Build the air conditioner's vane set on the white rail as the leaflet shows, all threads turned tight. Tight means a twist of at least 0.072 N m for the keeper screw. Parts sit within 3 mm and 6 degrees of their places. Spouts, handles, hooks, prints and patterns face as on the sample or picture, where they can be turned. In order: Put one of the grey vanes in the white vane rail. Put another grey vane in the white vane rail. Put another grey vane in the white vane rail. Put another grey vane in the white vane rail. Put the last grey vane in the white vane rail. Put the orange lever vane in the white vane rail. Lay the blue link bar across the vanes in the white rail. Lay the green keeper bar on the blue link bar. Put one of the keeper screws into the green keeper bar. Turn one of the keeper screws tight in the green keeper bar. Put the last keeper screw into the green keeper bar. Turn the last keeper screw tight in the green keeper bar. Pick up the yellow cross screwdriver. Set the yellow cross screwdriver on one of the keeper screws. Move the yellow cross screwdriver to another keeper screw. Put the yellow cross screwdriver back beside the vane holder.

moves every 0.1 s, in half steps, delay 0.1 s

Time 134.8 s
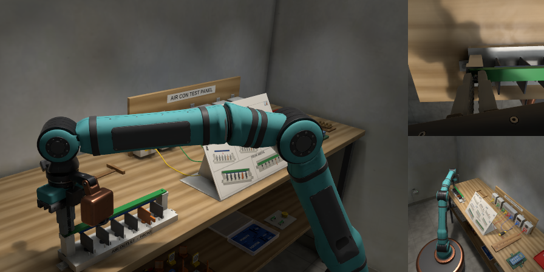C521 R425645447500600500560500580008

R503498500500628500500
R504498501500628500500
R504498502500628500500
R504498501500628500500
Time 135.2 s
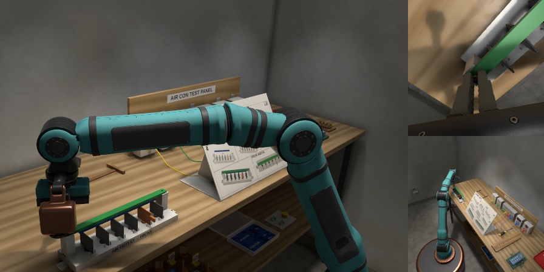C521 R424645447500600500599500512008

R504496502500628500500
R504496501502626500500
R504496500502626499500
R506496501502628499500
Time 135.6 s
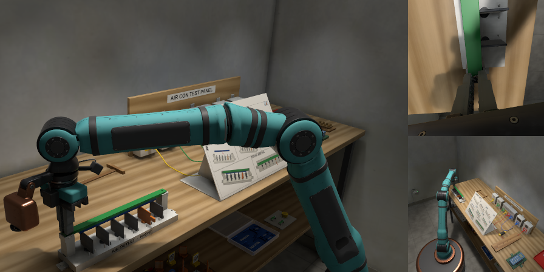C521 R424645447500600500578500437008

R506496500500628500500
R506496502500628500500
R506496500500628500500
R506496501500628498500
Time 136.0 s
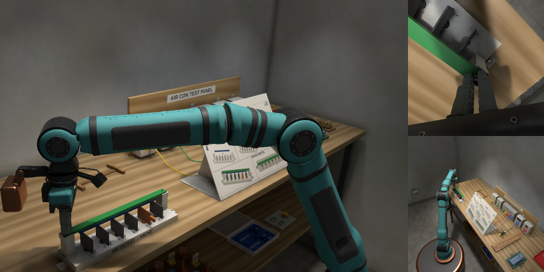C521 R424645447500600499509499400008

R506496500502628498500
R506496501502628498500
R506496499501628497500
R504496499500628497500
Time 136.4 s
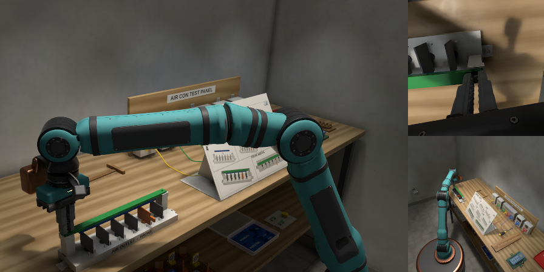C521 R424645447500600500434499425008

R506496500501626499500
R506496499501626498500
R504496500501628498500
R504496499500628498500
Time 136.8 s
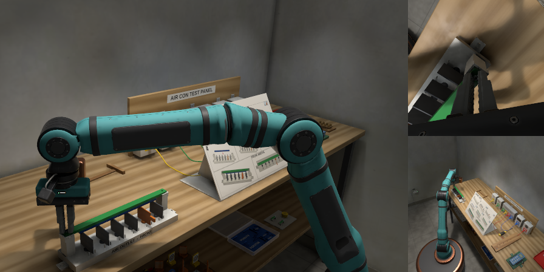C521 R424645447500600500400500494008

R504496498500628498500
R504496499500628500500
R504496498500618500500
R504496499500598500500
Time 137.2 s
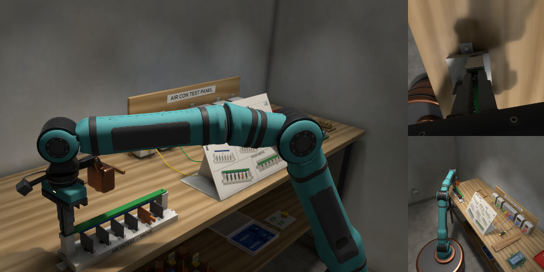C521 R425645447500600500427500568008

R504496498499568499500
R503496499498536499500
hold
hold
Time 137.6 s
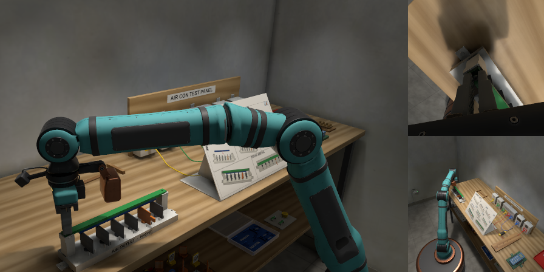C521 R425645447501600500459500591008

hold
R503496499500476500510
R503496499500450500508
R503496499499416502500
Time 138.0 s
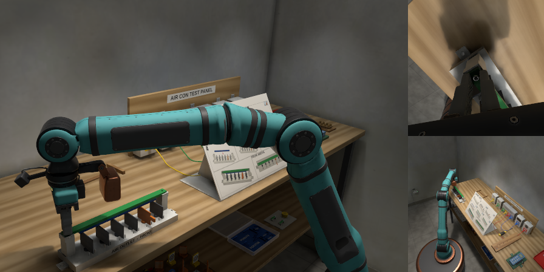C521 R425645447501600500452500588018

R504498500499394502500
R504496501499378502500
R503496500500374500500
R502496499501372502500
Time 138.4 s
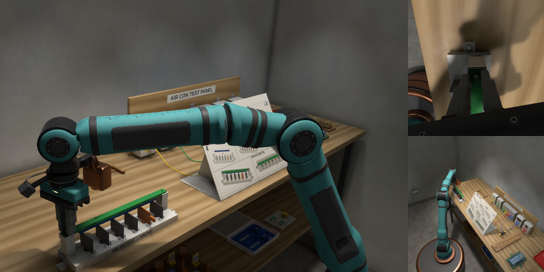C521 R425645447501600499408501540016

R502498499501372502500
R504496500500372502500
R504496500500372500500
R502496501500372500500
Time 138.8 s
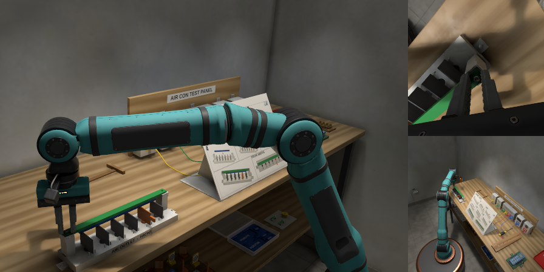C521 R425645447500600500408500461016

R503498499499372502500
R503498500499372502500
R503496500498372501500
R503496501500372500500
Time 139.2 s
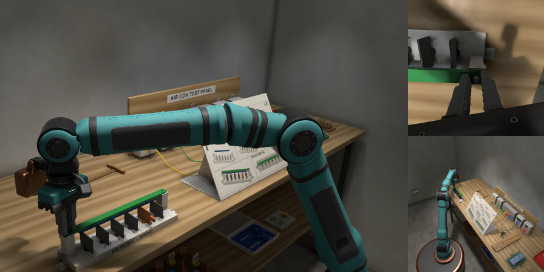C521 R425645447500600500464500407016

R502496499500372500500
R504496500498372500500
R502496500498374500500
R502496501497374501500
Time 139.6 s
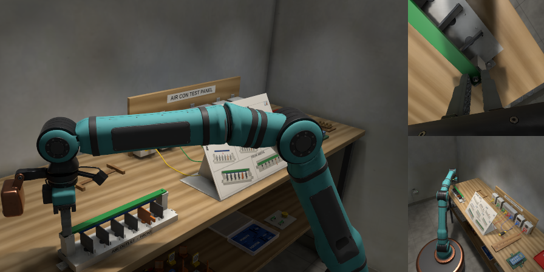C521 R425645447500600500543500409016

R503498499499372502500
R503496500499372501500
R503496500500372500500
R503496501500372500500
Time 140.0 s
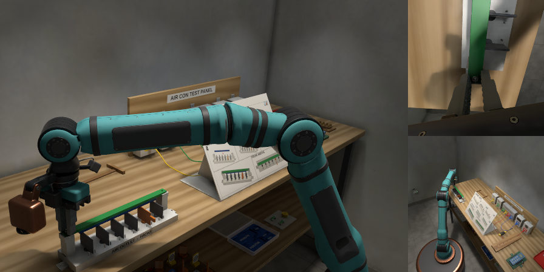C521 R425645447500600500595500468016

R502498500500372500500
R502496500500372500500
R502496500500374500500
R503496499500374500500
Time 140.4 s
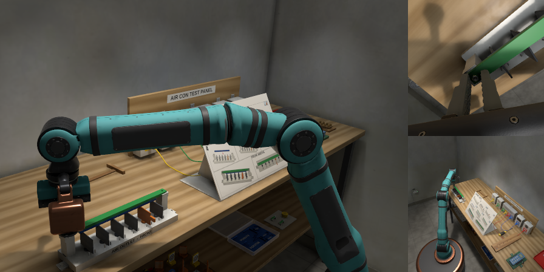C521 R425645447500600500589500546016

R503498499500372500500
R503498500500372500500
R503498501500388500500
R503496501500410500484
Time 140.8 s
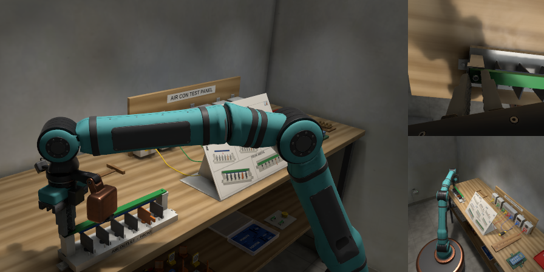C521 R425645447500600500529500596016

R504496499500458500500
R504496500500512500500
R504496500500564500500
R504496500500600500500
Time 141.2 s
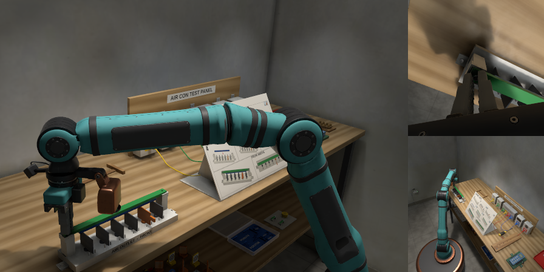C521 R425645447500600500511500599008

R504496499500620500500
R503496501500628500500
R503496501500628500500
R503496500500628500500
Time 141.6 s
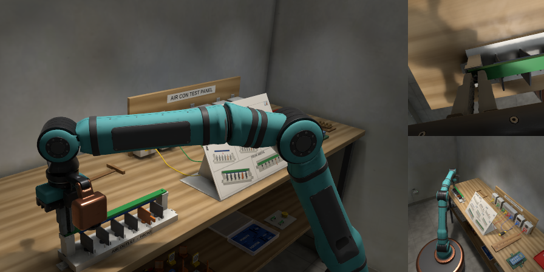C521 R425645447500600500574500567008

R504496501500630500500
R504496500500630500500
R504496501500630500500
R504496500500628500500
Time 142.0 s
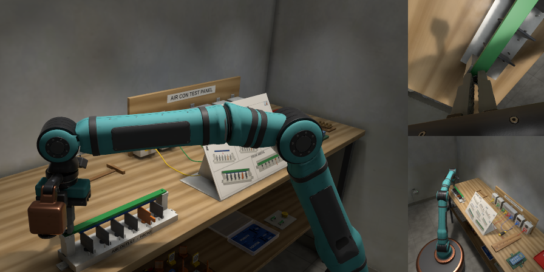C521 R424645447500600500600500493008

R504496501500628500500
R504496500500630500500
R506496501502630499500
R506496500501630499500
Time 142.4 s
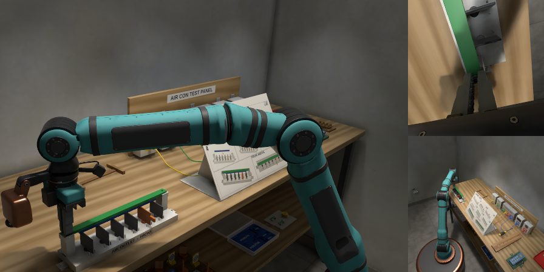C521 R424645447500600499564500423008

R506496502501628498500
R506496500500628500500
R506496501500630498500
R506496500502630498500
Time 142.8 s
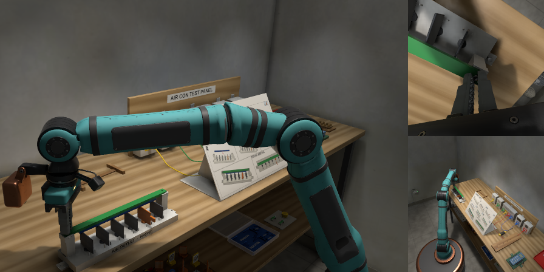C521 R424645447499600499490499401008

R506496501502628498500
R506496499502628499500
R504496499502628499500
R506496500500630497500
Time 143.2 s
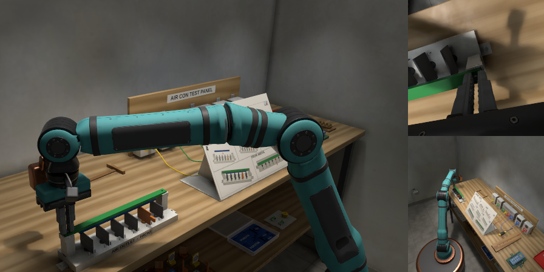C521 R424645447499600500421499438008

R506496499499630497500
R504496500501630498500
R504496499500628498500
R504496498500628498500
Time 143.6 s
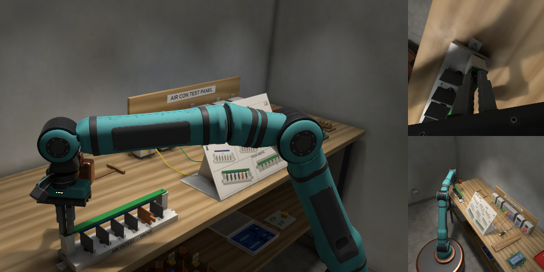C521 R424645447500600500401500514008

R504496499500628500500
R504496498500618500500
R504496499500598500500
R504496498499568499500
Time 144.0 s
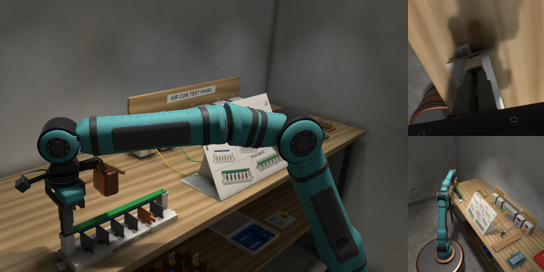C521 R425645447500600500439500579008

R503496499498536499500
hold
hold
hold
